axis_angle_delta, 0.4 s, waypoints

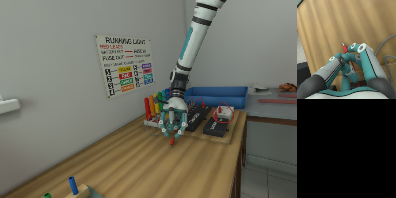R 560 38 34, -7 58 -81, 10 -81 -58, 24, tips 0 31 92, 19 -6 147, 10 -6 122, 8 -15 110, -19 -6 146. Base. Camera 308 489 319, 59 -77 -24, -80 -58 -13

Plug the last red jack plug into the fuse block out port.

position: 0.0 0.0 -0.2; rotation: -0.05 0.10 -0.99 0.5; gripper: 2.4; thumb: 0.0 -0.3 0.8; index: 0.0 0.0 -0.1; middle: -0.3 -0.3 -0.5; ring: 0.6 -0.2 -1.1; little: 0.0 0.0 0.0
base: 0.0 0.0 0.0
